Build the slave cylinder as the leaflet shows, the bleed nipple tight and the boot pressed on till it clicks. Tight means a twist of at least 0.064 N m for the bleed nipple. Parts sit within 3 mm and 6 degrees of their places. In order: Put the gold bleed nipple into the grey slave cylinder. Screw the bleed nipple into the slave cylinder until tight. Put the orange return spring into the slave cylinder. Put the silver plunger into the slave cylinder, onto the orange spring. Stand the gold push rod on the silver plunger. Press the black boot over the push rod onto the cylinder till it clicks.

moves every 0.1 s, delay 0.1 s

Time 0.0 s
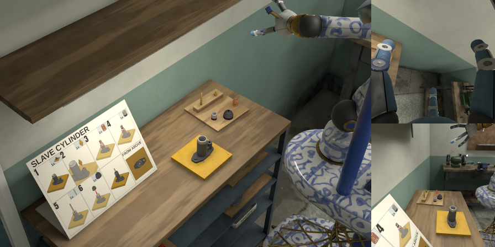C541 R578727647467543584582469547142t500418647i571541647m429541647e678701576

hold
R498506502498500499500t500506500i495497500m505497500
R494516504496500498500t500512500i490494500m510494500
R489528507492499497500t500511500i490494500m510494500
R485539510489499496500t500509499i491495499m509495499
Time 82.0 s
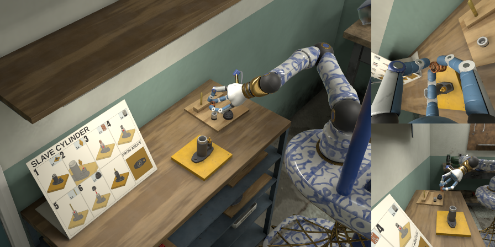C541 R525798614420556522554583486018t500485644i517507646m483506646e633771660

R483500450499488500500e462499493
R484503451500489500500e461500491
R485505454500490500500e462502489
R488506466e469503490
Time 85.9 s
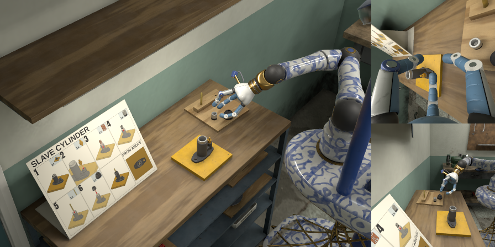C541 R535810623420559487558581510042t500471647i525514647m475514647e659775659

R517517545500492502500
R513520540500494501500e517531493
R505520527500496500500
R498517514
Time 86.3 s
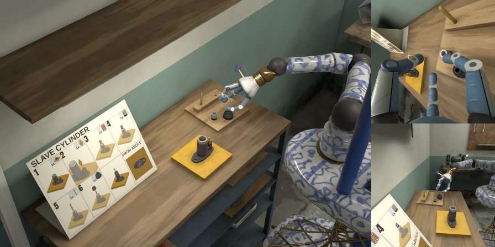C541 R541818642421557478555582515042t500471647i525514647m475514647e672783655

R496510505
R498504501
hold
hold
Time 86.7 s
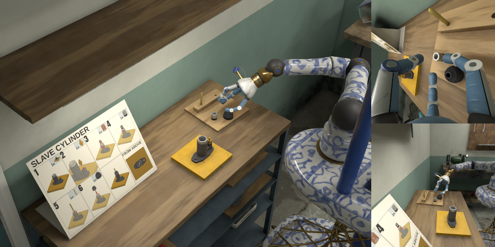C541 R539821643421557478555582515042t500471647i525514647m475514647e671785655

R493506496
R486513493
R480518492
R479518492
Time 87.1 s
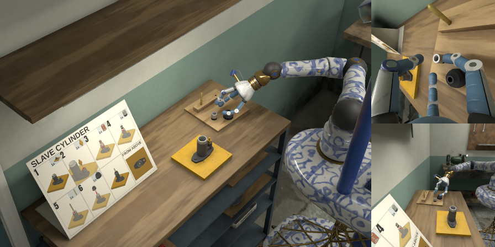C541 R535825640421557478555582516042t500471647i525514647m475514647e666786657

R482514494
R487509496
R494505498
hold
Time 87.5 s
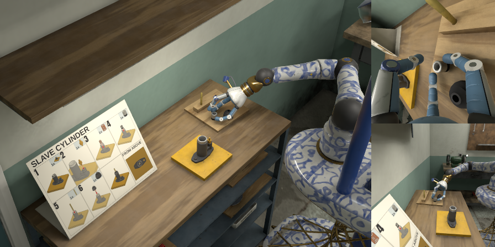C541 R529830638421557478555582515042t500471647i525514647m475514647e660787658

hold
Rt500503500i497499500m502499500
Rt500505500i492496500m507496500
Rt500505500i495498500m509495500
Rt500505500i495497500m505498500
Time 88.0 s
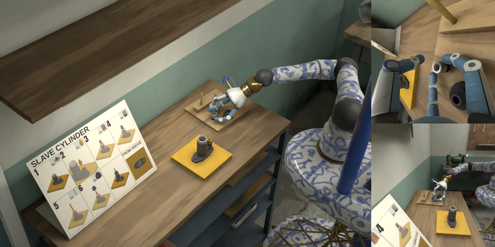C541 R529830638421557478555582516036t500474647i523513647m477513647e660787658

Rt500505500i496498500m504498500
Rt500502499i497498499m503499499
Rt500503498i493496497m507496497
Rt500504497i491496495m509495495
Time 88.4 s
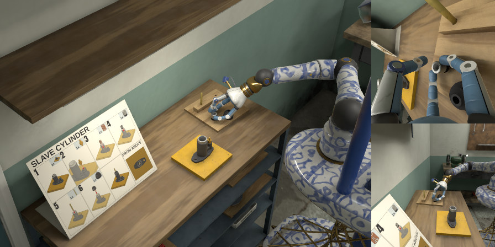C541 R529830638421557478555582516026t500480646i519510647m482510647e660787658

Ri492496496m509496496
Rt500502499
hold
hold
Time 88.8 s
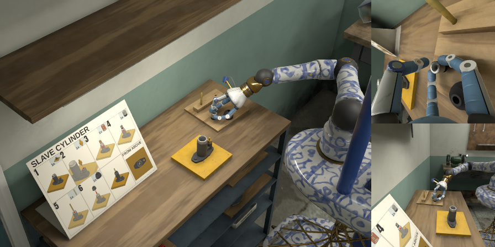C541 R529830638421557478555582516021t500483644i518508646m483507646e660787658

hold
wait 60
R500489500e500497500
R500476499e500489501
R499463496e499480502
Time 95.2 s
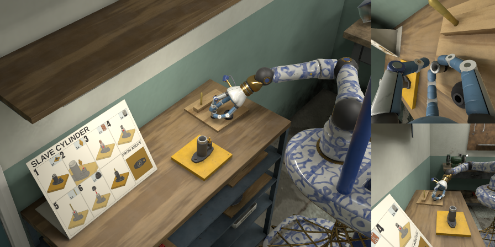C541 R529827638421557478555582516021t500483644i518508646m483507646e660787658

R497454491e498471503
R495451482500501500500e493468503
R493454472500503500500e490466502
R490463463500506500500e483463501
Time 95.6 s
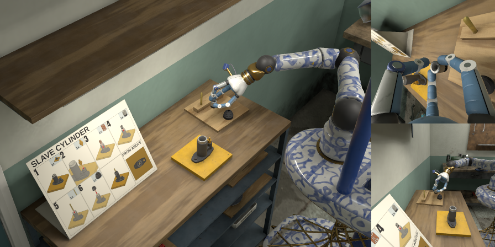C541 R527806632421558480556582515021t500483644i518508646m483507646e658772659

R488474455500509499500e473469501
R486483448499510499500e464482503
R486491446499511500500e453495503
R486497446499511500500e444499501
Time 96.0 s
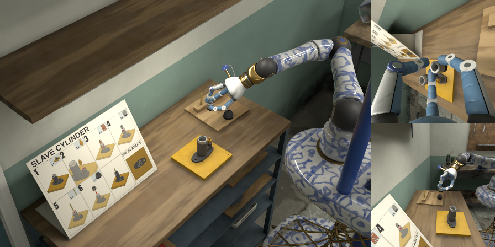C541 R523799615420559490558581508021t500483644i518508646m483507646e648763660

R486500446500511500500e435498496
R486502448500511500500
R487504451500510500500
R490507463500506500500
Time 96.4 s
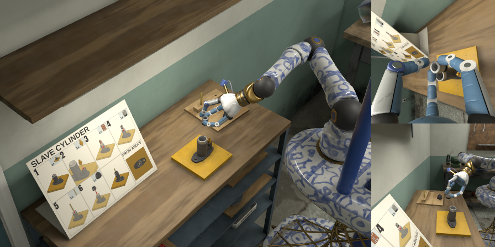C541 R518799593419558502558582499021t500483644i518508646m483507646e623762658

R494508476
R498506489
hold
hold
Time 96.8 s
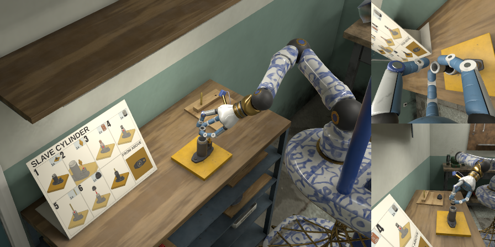C541 R516801584418558505558582497021t500483644i518508646m483507646e607761653

hold
hold
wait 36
R500507499499500498500
R500514499499500497500e496508499
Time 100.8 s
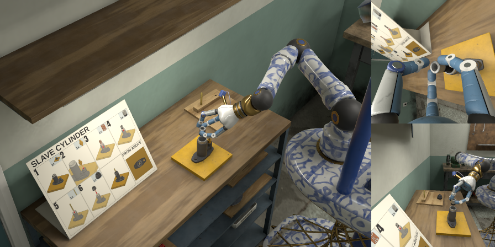C541 R516801585419558505558582497021t500483644i518508646m483507646e607761653

R500516499e496511500
R500513500500500499500e497510500
R501512500500500499500
R500511500m508499497
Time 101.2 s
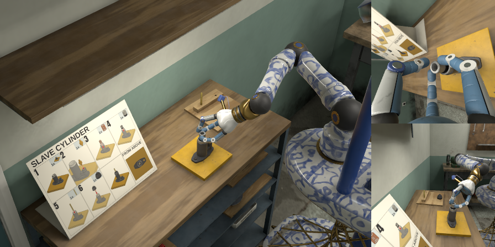C541 R516808584421561505560580496021t500483644i518508646m483507646e606765653

Rt500497501i496501498m504501498
R500502500t500492502i502504500m497505500
Rt500489503i506506501m493507501
Rt500491502i507506501m493507501
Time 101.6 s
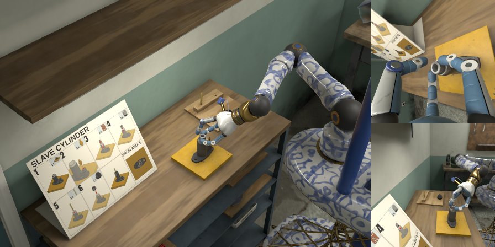C541 R516810584421561505560580496030t500476646i520509645m480511646e606766653

Ri507507502
Rm498502500
Ri501501500
hold
Ri499499500
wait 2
R500489503
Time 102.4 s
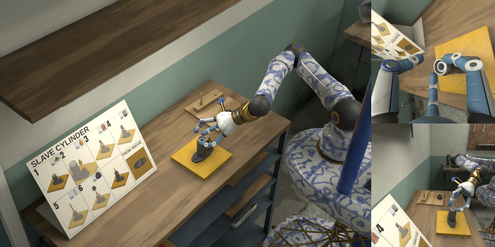C541 R516810584421561505561579496042t500471647i525515647m475515647e606766653

R500478508
R501477519500500499500
R501482530499500496500t500503500i497498500m502498500
R500487535499500490500t500505500i492496500m507496500e526484506
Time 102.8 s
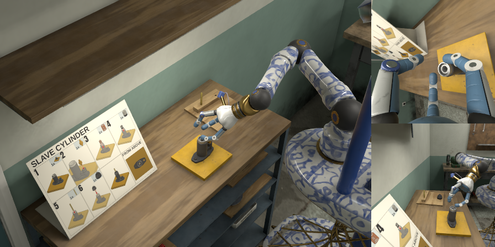C541 R516804588421561505561579496042t500471647i525515647m475515647e610762654

R499491535499500485500t500505500i495497500m509495500e516483501
R499495537498500482500t500505500i495497500m504497500e510485499
R499496541498500481500t500505500i496497500m504498500e506487498
R500497545498500481500t500503499i496498499m503498499e501492498
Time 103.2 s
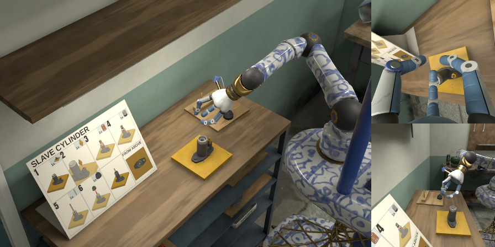C541 R516801603434575504575566495028t500477647i519511647m482510647e618755655

R500500548498500480500t500506498i492495497m508495497
R500502551498500480500t500501499i498499499m501499499
R499502551499500480500t500503499i496498498m503498498
R499503549499500481500t500499501i503502501m497502501
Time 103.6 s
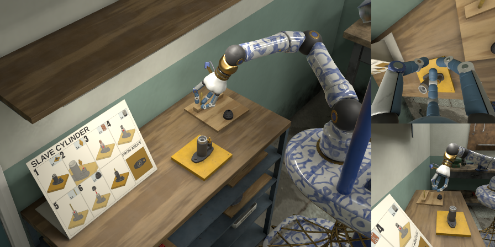C541 R516801625462592502592538494016t500482645i513508645m487507645e615752653

R499505545499500481500m497502502
R499506540499500481500
R499506536500500481500
R500509534501500486500
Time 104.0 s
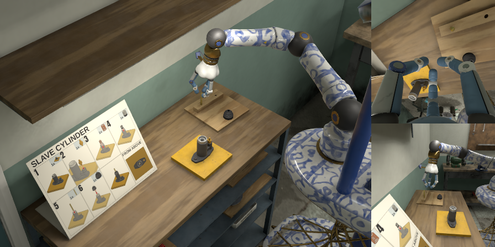C541 R516802641485599499599515494020t500482646i515509646m484509646e606752650

R501512532501500491500
R501515526
R500516518
R500511509
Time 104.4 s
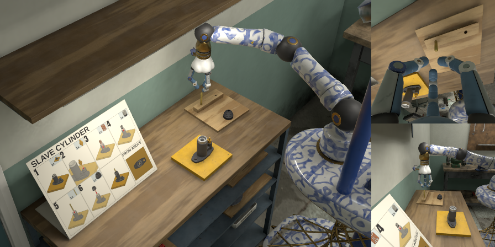C541 R516807654500600499600500494021t500482646i516509646m484509647e597755645

hold
hold
hold
R500510501e500507502
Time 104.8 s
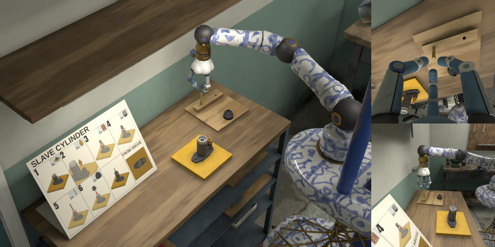C541 R516810656500600500600500494021t500482646i516509646m484509647e597756646

R500520502e500513504
R500527501e501516505
R500527500
R501523500
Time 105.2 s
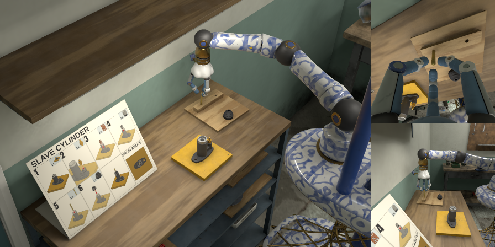C541 R516816657500600500600500494021t500482646i516509646m484509647e597760647

R501516500
R501509500
R500503500
hold
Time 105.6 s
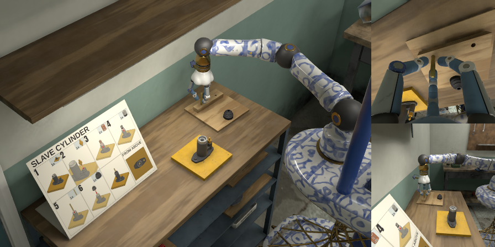C541 R516824657500600500600500494021t500482646i516509646m484509647e598764648

Rt500502500i499499500m503499500
Rt500504500i497498500m504497500
Rt500504500m505497500
Rt500504500i496498500m505497499
Rt500504500i496498500m505497499
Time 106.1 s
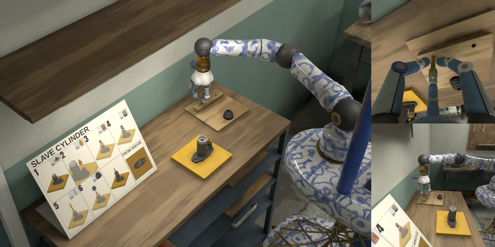C541 R516824657500600500600500494013t500485646i513508646m488507647e598764648

Rt500504500m504498500
Rt500504500i496498500m504498500
Rt500501500i499499500m501500500
Rt500504497i494496496m506497496
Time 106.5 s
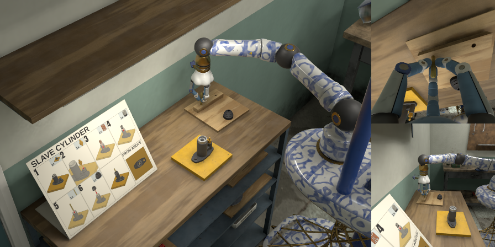C541 R516824657500600500600500494006t500489647i511506647m491505647e598764648

Rt500508495i489493493m511494493
Rt500510494i487493491m513492491
Ri488493492m512493492
Ri488493493
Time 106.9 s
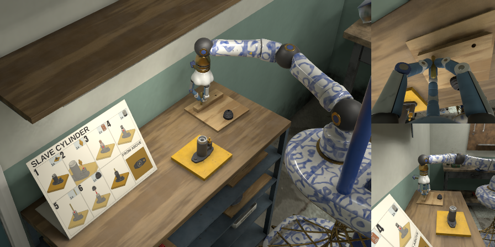C541 R516824657500600500600500494004t500490646i510505646m492504646e598764648

Rt500509496
hold
R500498500
R500488500
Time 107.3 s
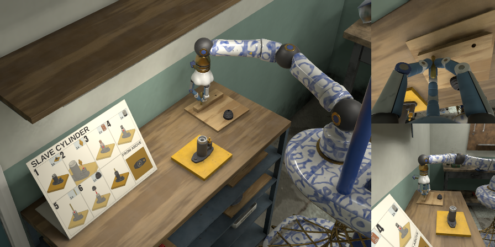C541 R516824657500600500600500494004t500490646i510505646m493504646e598764648

R500475499
R500461495
R500453489
R499452478
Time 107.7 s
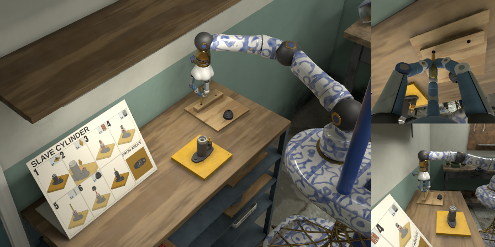C541 R516815656499600500600501494004t500490646i510505646m493504646e597759647

R499457466
R499467455e496484493
R499478449e495487493
R498487445499500499500e494490492
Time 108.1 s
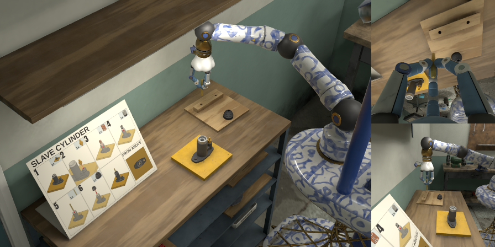C541 R516796641499600501600501494004t500490646i510505646m493504646e597748643

R499492443e492491491
R499496443e491494491
R499499443e489495490
R499500442e486496488
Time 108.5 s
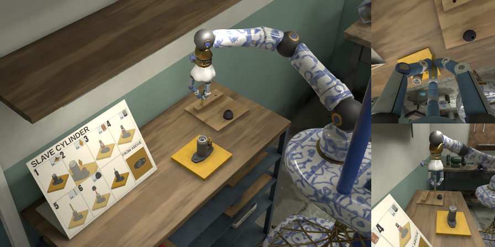C541 R516794620500600501600500494004t500490646i510505646m493504646e594746640

R499500442e484496485
R499502444e482497483
R499504448e483498483
R499506460e486500487
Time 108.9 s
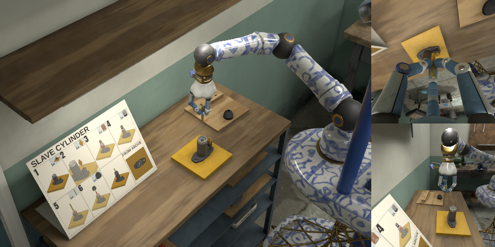C541 R516794597500600501600500494004t500490646i510505646m493504646e588744634

R500507474
R500505488
R500502496
hold
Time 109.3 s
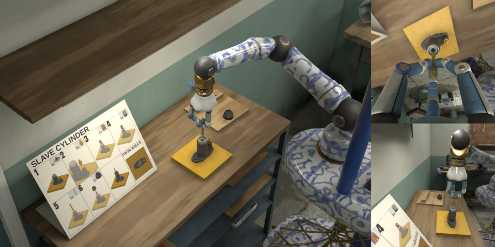C541 R516797585500600501600500494004t500490646i510505646m493504646e584744630

hold
R501508501
R501516502500500501500
R501519502
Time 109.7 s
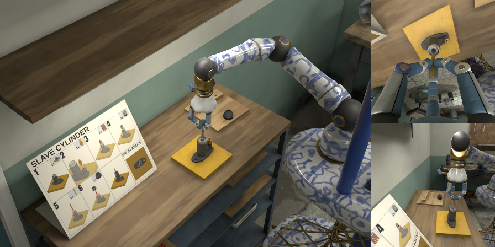C541 R516800585499600500600501494004t500490646i510505646m493504646e584745631

R501517500500500501500
R500514500
R500510500t500507497i491495495m509495495
R500505500t500502499i497498499m503498499
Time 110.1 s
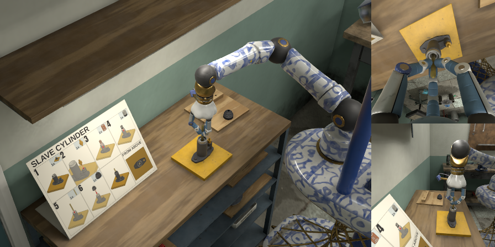C541 R516806585498600500600502494004t500490646i510506646m493504646e584748632

Rt500499500i501500500m499500500
Rt500499500i501501500m499501500
Rt500498499i501501499m499501499
Rt500498500i502501500m498501500
Rt500495500i505503500m494503500
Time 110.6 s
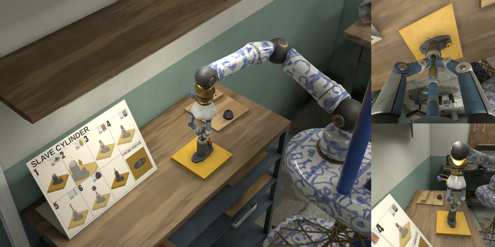C541 R516807585498600500600502494009t500487646i512507646m491505646e584748632

Rt500495500m494503500
Rt500496500m495503500
Rm497502501
Ri500500501
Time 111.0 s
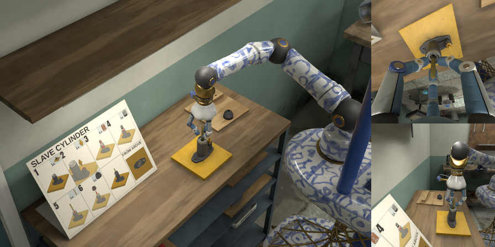C541 R516807585498600500600502494020t500482646i516509646m485509646e584748632

hold
hold
hold
hold
